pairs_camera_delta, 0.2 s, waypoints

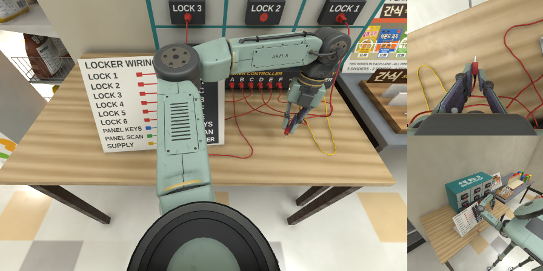R 280 -35 615, -6 73 68, -94 -27 21, 12. Base. Head 0 53. Camera 562, 0 -60 -80

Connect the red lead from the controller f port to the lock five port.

position x=-11 y=-31 z=-35 rotation rx=+3.0 ry=-7.3 rz=-13.9 grip=-12 | base forward=+0 left=+0 turn_left=+0.0
